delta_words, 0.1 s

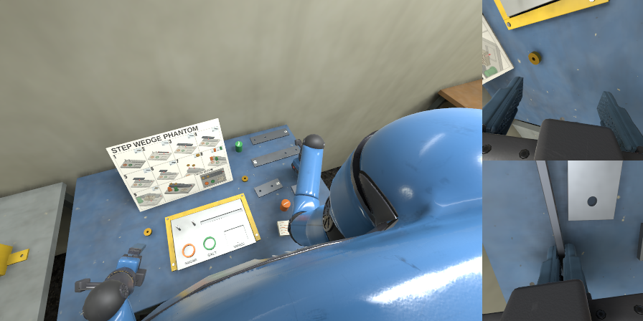R 271 810 475, 0 100 0, -90 0 -43, 8. L -332 707 87, -23 88 42, -18 39 -90, 94. Base. Head -29 56. Camera 832, 0 83 56, 100 0 0

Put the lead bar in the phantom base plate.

R up 17 tipaway 0 close 8 L right 0 B500500500
